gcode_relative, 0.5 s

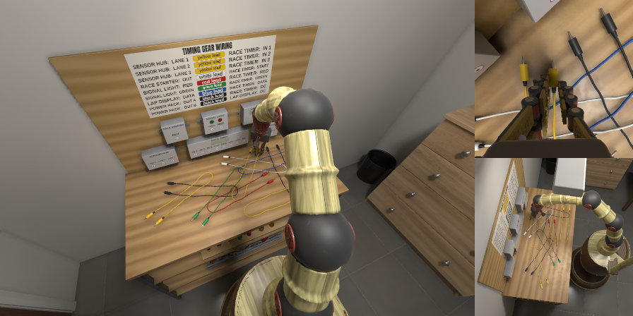R 665 -211 43, 14 -11 -98, -62 -78 0, 12. Base. Head -22 48. Camera 52 159 777, 62 -25 -74, -37 -93 0

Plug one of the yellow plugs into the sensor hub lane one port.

G91 G1 X-9.4 Y92.0 Z54.3 A-0.1 B-0.1 C9.7 S0.2
